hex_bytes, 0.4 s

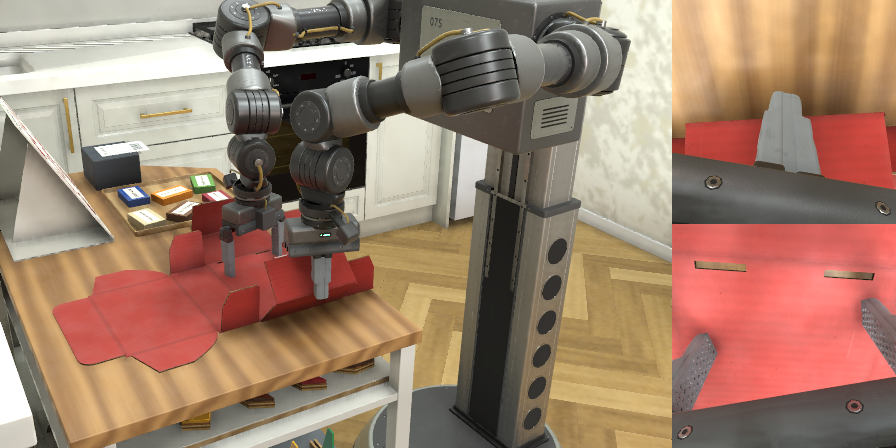R -145 643 1277, 0 100 0, 66 0 75, 110. L -15 586 1060, 0 100 -2, -97 0 -26, 0. Base. Camera 657, 1 41 91, 100 -1 0

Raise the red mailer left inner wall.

80080080080080080000F9407A072F800800800FED800800800
